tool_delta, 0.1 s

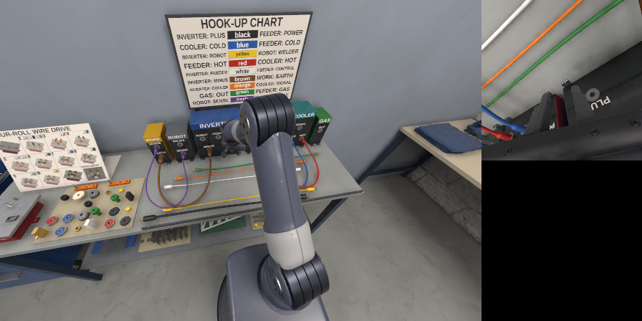R -25 607 615, 7 92 38, -98 0 20, 32. Base. Head -8 48. Camera 718, 0 74 67, 100 0 0

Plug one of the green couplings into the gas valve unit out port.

R485453508507499516500 B500500500
